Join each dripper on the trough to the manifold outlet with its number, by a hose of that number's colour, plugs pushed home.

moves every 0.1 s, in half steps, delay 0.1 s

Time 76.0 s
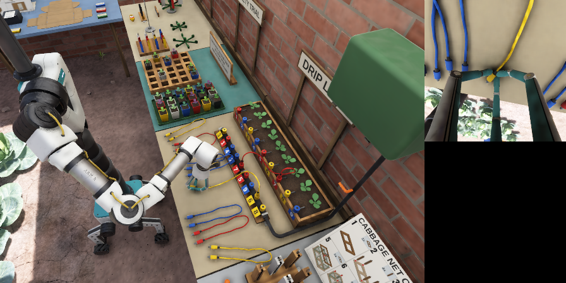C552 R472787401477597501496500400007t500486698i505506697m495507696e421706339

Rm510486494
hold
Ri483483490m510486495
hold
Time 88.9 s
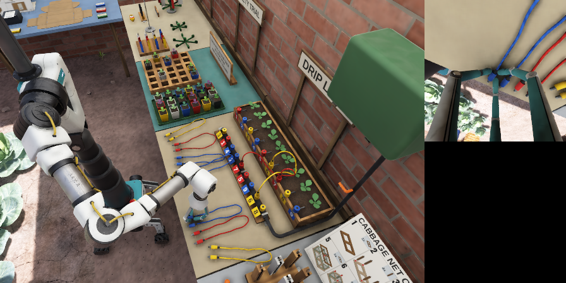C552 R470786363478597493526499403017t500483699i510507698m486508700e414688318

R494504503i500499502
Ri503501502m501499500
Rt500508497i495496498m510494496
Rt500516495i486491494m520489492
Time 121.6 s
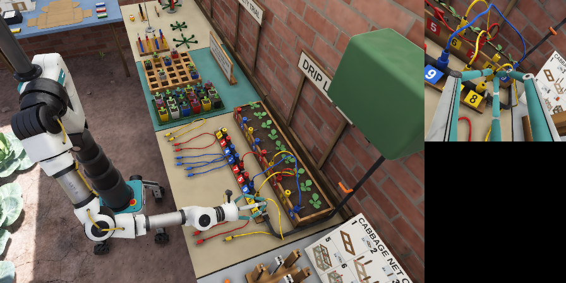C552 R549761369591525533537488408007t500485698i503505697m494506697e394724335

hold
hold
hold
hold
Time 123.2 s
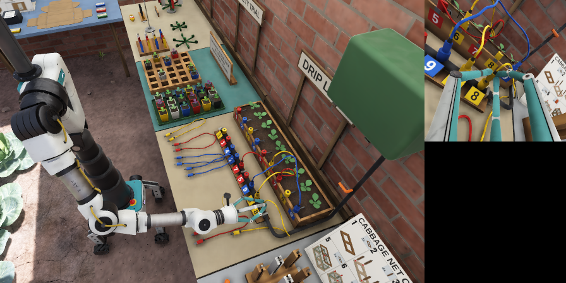C552 R549767369592520534538482409007t500486698i504506698m495506697e394728343

R495538494t500524491i477481486m521484489
R495542492t500526489i473479483m523482487
R495542490
R497540488i472481484m523483487
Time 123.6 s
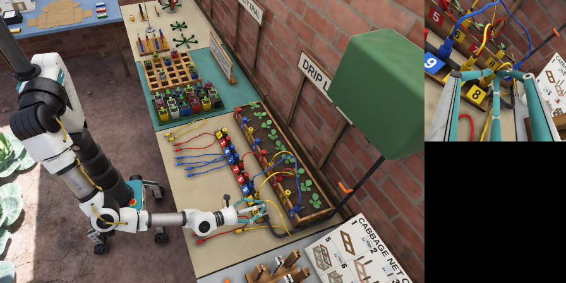C552 R549769369592519534538482409006t500486698i505505698m497506696e396729345

R497534486t500526490
hold
hold
hold
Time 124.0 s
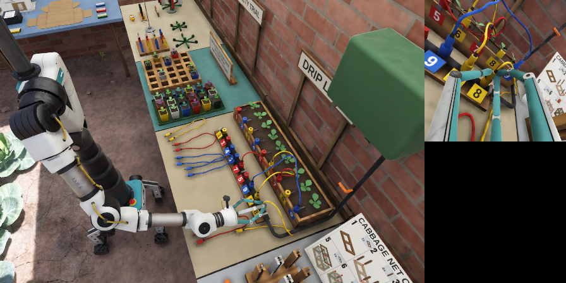C552 R549769369592518535538482409007t500485698i507505698m498506696e396729346

R497522492
R498514496t500520493i477486489m516487491
R498504500t500507498i492495497m505496497
R498498502t500499500i501500500m499500500
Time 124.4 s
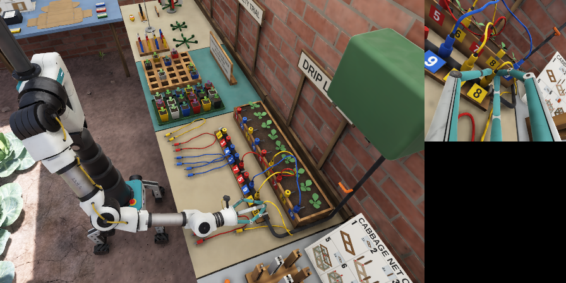C552 R549769369592519534538482409008t500485698i507505698m498506696e395729345

R498496502t500499500i501501500m499501500
Rt500499500i501501500m498501500
Rt500499499m498501500
Rt500495500i506503500m492503501
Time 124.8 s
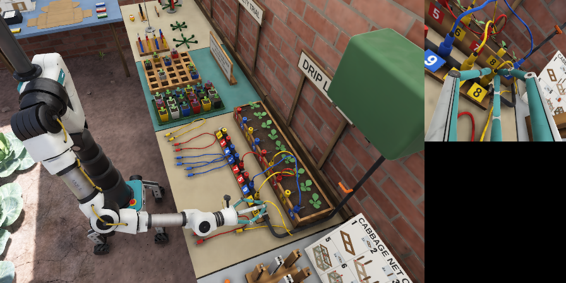C552 R549770368592521534538482409013t500481698i510507699m496507696e395729344

Rt500492500i509505500m487504502
Rt500494501i508504501m488503503
Rt500499501i505502501m492502502
Rt500502500m496501501
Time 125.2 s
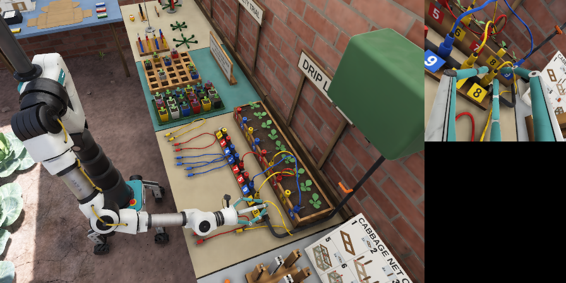C552 R549769369592521534537482409032t500474699i519511699m483511699e394729344

R496496502t500502500
R490494499m498500500
R479490496
R463486488500500502500
R450480485499502508500
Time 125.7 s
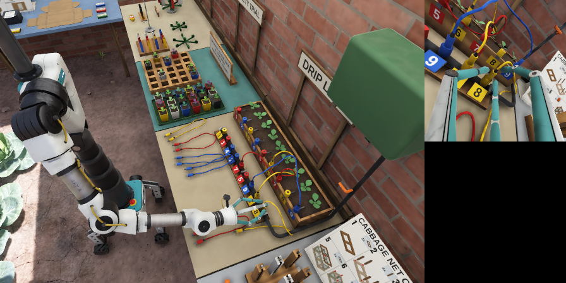C552 R547769368592521534537482409033t500476699i520511700m480511699e392729342

R448474483496504519500
R453466489495504527500
R463462494492506537500
R468462497492506543500e543350367
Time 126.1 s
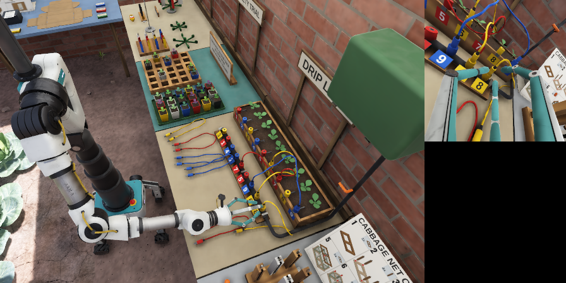C552 R540766366590530531537483409033t500476699i520511700m480511699e387721328

R471462495491508547500
R471468487489510549500
R471472477489510551500
R473476471487510554500
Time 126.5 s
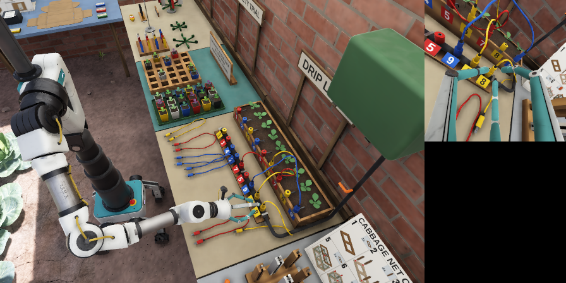C552 R536761365582552526537488408033t500476699i520511700m480511699e398696311

R475480468487510554500
R477482470487510554500
R479484472489508553500
R481482474489508553500
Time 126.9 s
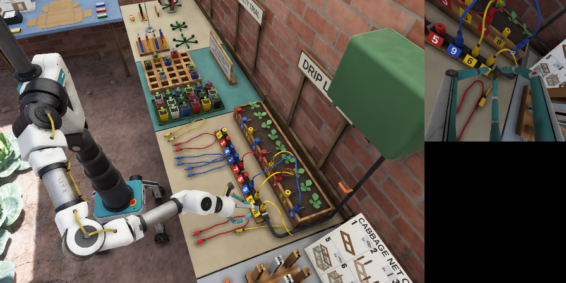C552 R533760359566573517534491406033t500476699i520511700m480511699e406679308

R484486478491508553500
R486490479491508551500e564472536
R490500481491508551500
R492508483489510551500
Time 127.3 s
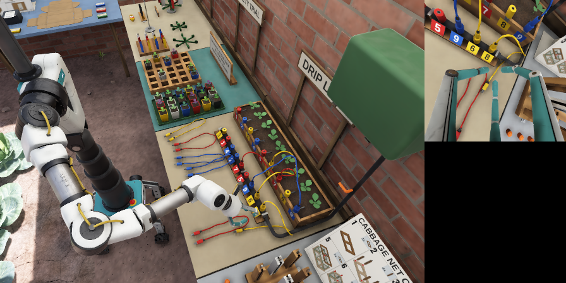C552 R529760354545589511532495405033t500476699i520511700m480511699e415674313

R494518484489510551500
R497522486489510551500
R497524486489510551500
R497526486489508549500
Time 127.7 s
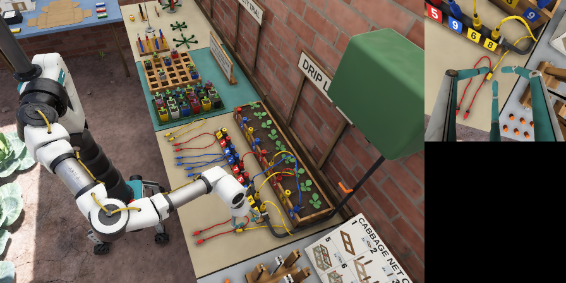C552 R527763351520598504528498404033t500476699i520511700m480511699e427675324

R495532488491508545500
R495538490492506539500
R493544495493506527500
R492550497496504517500
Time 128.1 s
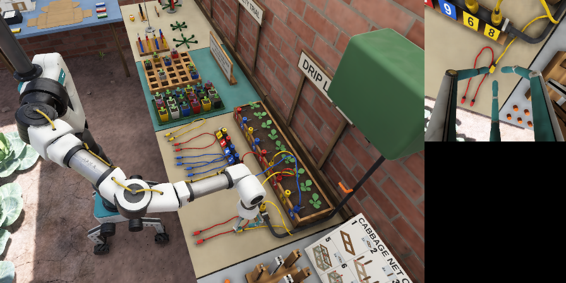C552 R526769348496600499524500403033t500476699i520511700m480511699e439677342

R492544499
R492536497
R494520499498500500500
hold
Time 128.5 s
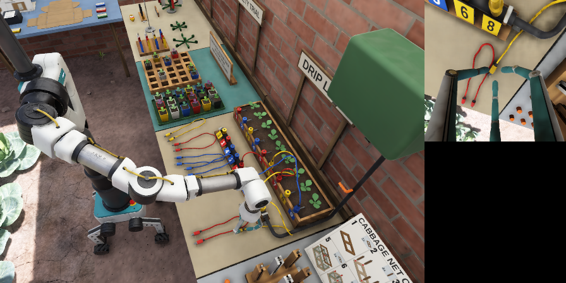C552 R525776347491600498523501403033t500476699i520511700m480511699e441680349

hold
R496498502
hold
hold
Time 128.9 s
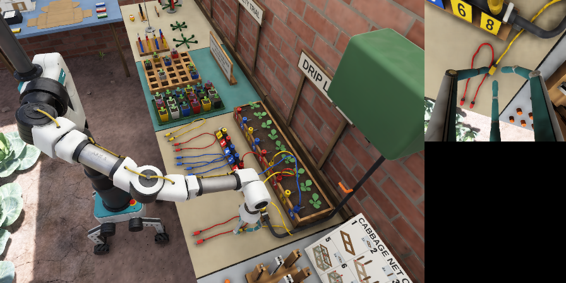C552 R525777347491600498523500403033t500476699i520511700m480511699e442680350

hold
R496502500498500504500t500502500i498499500m502499500
R496506500499500506500t500503499i495497498m504498499
R494506501499500506500t500509498i487492496m512493497
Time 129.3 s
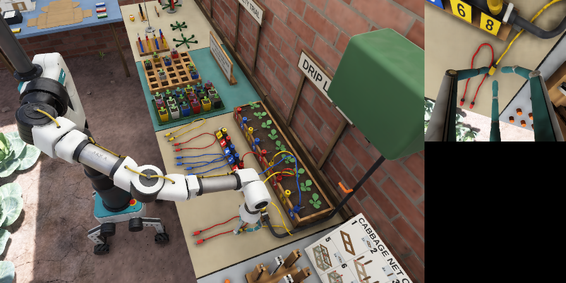C552 R525778347490599498523500403031t500478699i519511700m481511699e443680354

R494502503498500504500t500501500i498499500m501499500
Rt500507499i493496498m508496498
Rt500496501i507504502m494504502
Rt500496501m495503502
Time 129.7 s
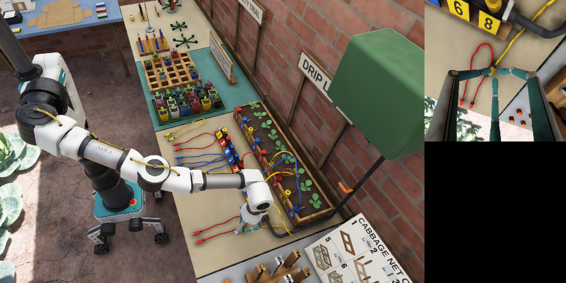C552 R525779347487599497523500403013t500485698i510506697m489506697e445680361

hold
R490494503
R488494505
R487494509 B501498500
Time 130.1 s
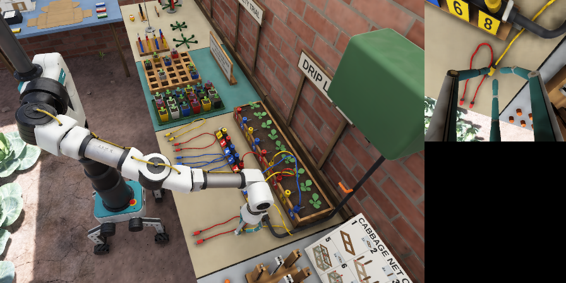C552 R525779347487599497523500403028t500479699i517510699m483510700e445680360

R483494514 B502495500
R482496518 B504492500
R480498520 B504490500
R478498524 B505488500
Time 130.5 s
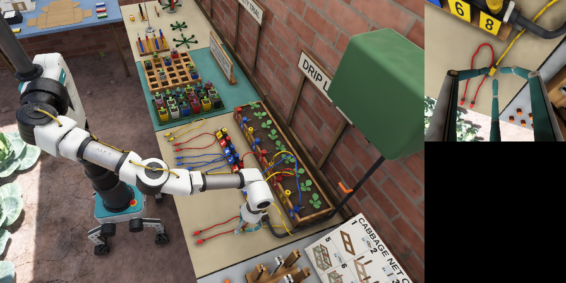C552 R525779347488599497523500403028t500479699i517510699m482510700e445681351

R475496531e486498465 B505487500
R474494537 B506486500
R474496539 B506485500
R474494541 B506485500
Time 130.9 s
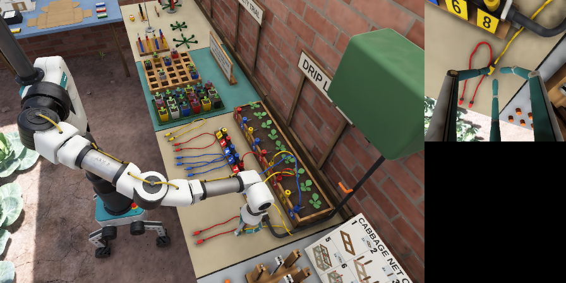C552 R525779346488599497523500403028t500479699i517510699m482510700e445681340

R474496539 B506485500
R474496539 B506485500
R474496539 B506485500
R476498537 B505487500
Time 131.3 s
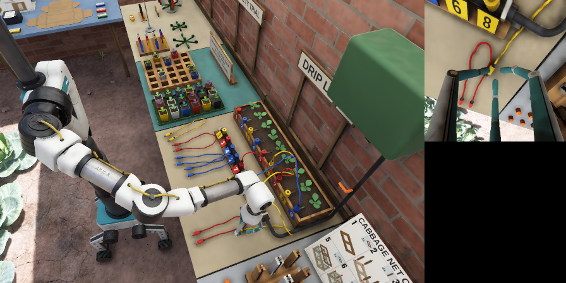C552 R525779346488599497523500403028t500479699i517510699m482510700e447681330

R477496531 B505488500
R479496528 B504490500
R483494526 B504491500
R486496522 B503494500
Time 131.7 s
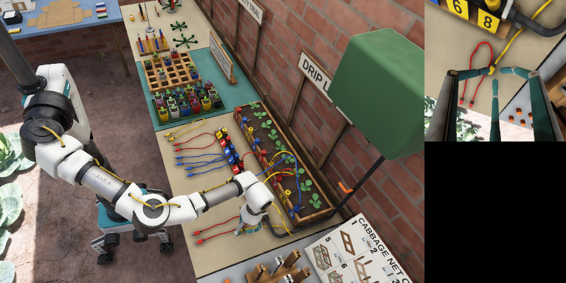C552 R525779346487599497523500403028t500479699i517510699m482510700e448681324

R490494515 B502496500
hold
hold
hold
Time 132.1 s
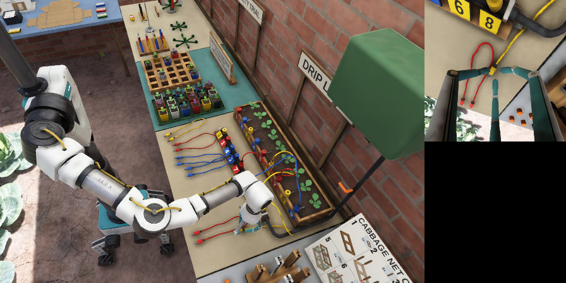C552 R525779347487599497523500403028t500479699i517510699m482510700e448682323

hold
hold
R500506498498500504500
R500514496499500508500
